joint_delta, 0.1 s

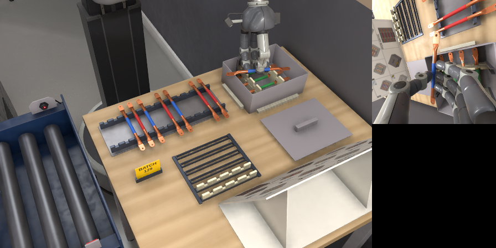R joints -19 37 24 118 -92 46 -66, 548 248 976, 46 -18 -87, -82 29 -50, 4, tips 0 -15 175, 30 12 178, 0 12 178, -30 12 178. Torso joints 863. Base. Camera 1222 -352 1714, -58 30 -75, 47 88 -1

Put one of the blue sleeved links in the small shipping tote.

R486518492493416434487496t500515493i500492497m500492497r500492497 B500500500
